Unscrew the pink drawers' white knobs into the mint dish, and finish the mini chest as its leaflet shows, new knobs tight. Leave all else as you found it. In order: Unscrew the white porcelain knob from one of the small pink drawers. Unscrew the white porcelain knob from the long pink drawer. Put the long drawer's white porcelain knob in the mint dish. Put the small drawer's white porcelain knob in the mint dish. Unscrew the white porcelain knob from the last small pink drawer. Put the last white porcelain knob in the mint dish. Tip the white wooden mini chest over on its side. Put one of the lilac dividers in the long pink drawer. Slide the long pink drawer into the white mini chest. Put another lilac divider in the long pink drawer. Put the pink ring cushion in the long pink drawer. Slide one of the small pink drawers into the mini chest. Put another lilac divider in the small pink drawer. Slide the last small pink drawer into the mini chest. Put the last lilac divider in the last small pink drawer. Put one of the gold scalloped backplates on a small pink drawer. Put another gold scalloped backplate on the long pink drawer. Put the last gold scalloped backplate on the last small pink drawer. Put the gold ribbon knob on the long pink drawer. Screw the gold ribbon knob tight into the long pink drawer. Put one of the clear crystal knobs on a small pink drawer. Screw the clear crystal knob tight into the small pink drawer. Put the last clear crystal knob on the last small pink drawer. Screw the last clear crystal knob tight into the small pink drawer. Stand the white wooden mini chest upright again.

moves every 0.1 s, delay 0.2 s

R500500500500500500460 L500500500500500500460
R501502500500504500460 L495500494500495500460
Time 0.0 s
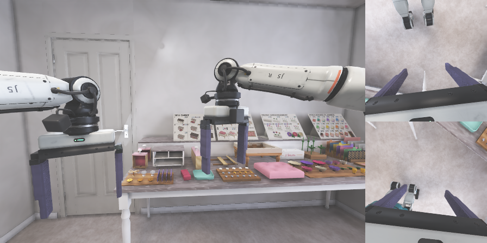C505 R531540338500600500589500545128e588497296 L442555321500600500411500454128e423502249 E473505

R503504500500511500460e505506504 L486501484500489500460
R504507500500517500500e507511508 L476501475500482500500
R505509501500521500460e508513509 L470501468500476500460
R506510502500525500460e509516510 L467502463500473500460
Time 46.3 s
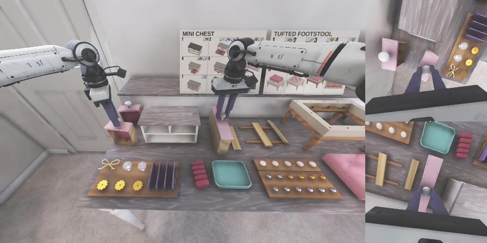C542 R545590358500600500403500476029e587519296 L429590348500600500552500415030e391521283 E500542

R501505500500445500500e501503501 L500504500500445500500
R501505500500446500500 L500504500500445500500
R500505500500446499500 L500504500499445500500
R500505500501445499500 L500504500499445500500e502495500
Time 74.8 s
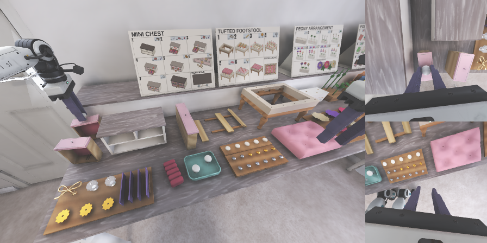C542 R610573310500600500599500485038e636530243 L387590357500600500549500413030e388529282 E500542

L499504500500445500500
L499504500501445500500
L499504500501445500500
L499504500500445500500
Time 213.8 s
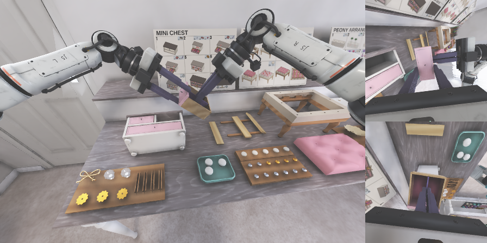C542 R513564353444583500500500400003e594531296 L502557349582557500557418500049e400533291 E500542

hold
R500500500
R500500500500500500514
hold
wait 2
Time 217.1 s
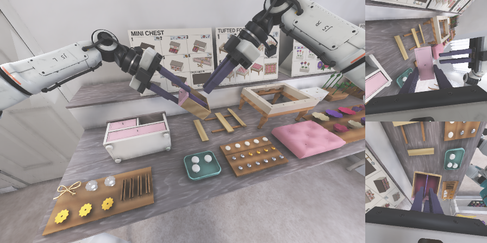C542 R521554353445583500500500400017e596526294 L501557349580560500560420506049e401531292 E500542

R523508491500500494500 L479497506476474520500
R526508490500500492500 L479495507478472520500
R528509489499500491500 L478495507480470520500
R528509489499500492500 L478496507482468520500
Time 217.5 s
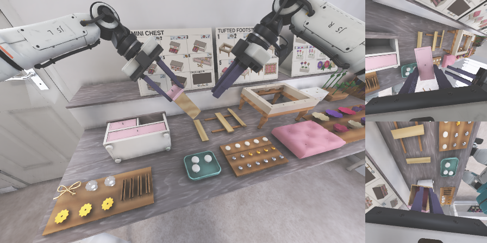C542 R530557349452588500500500400017e601526291 L493556351562578499567447551049e407518293 E500542

R529509489500500492500 L478495507485467520500
R529509489500500491500 L477494506487466521500
R528509489500500491500 L477494506490465521500
R528509490500500492500 L477494507493465521500
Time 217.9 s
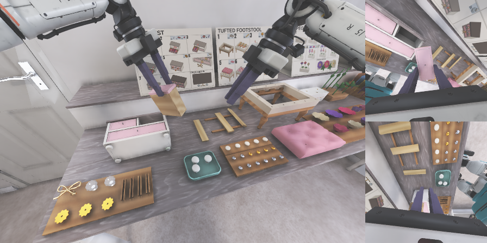C542 R543561345463593500500500400017e607526287 L483554354536593499543485589049e419507293 E500542

R529509489499500492500 L478494507495464520500
R529509489499500492500 L480497506498466519500
R528509489499500491500 L487509503499479513500
R528508489500500491500 L494518501500492506500
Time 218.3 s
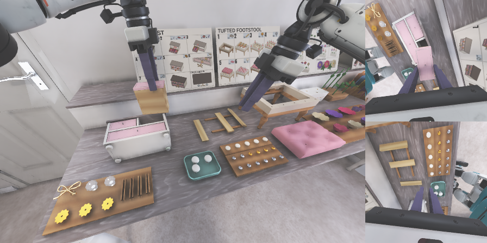C542 R555565340476597501500500400017e613526282 L473551357506600498490503599049e436502294 E500542

R527508490500500492500 L497515501
R527508490500500492500
R525507490499499493500e509498489
R521506492499500494500 L501499500500500500500
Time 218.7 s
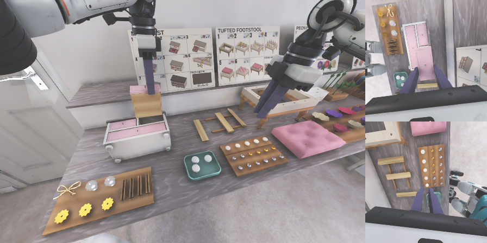C542 R568569335488599501500501400017e618527277 L469556358494600497470501595049e439503294 E500542

R517505493500500495500
R514504495500500495500
R509502497 L500500499
hold
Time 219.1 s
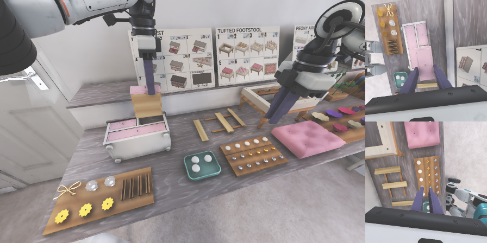C542 R578572331497600500500500400017e621527273 L469557358494600497470501595049e439503294 E500542

hold
hold
L500505500
L499511500499499500500
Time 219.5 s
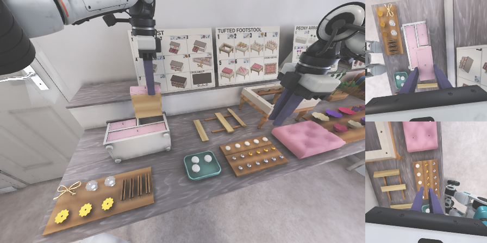C542 R580572331500600500500500400017e622527272 L469557358494600497470501595049e439503294 E500542

L499514500
L500513500
L500511500
L500510500
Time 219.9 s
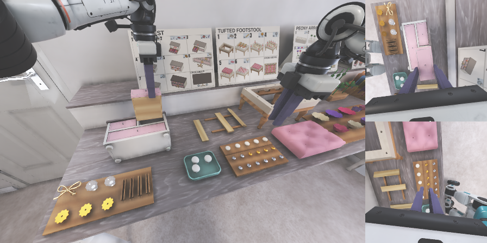C542 R580572331500600500500500400017e622527272 L469561358494600496469502595049e438504295 E500542

L503507501
L505503501
L504501501
L502502500
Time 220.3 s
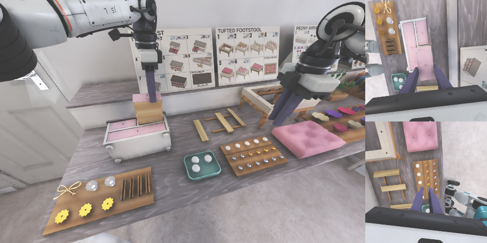C542 R580572331500600500500500400017e622527272 L469565358494600496469502595049e437506296 E500542

L500505500501500499500
L500506500501500498500
L499506500500500497500
L499506500
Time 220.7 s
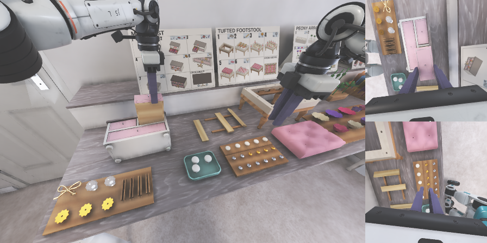C542 R580572331500600500500500400017e622527272 L470567358494600497470501595049e437506296 E500542

L500504499
L501501499501500499500
L501500500
hold
